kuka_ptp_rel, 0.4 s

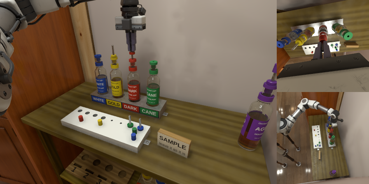R joints -49 105 81 93 75 98 129, 766 7 298, 0 1 -100, 9 -100 -1, 7. Torso joints 646. Base. Camera 176 -319 457, 78 40 -48, 44 -90 -4

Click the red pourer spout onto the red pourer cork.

PTP_REL {A1 -0.26, A2 -1.78, A3 1.73, A4 1.48, A5 1.77, A6 -1.86, A7 -0.55}
GRIP(0.0)
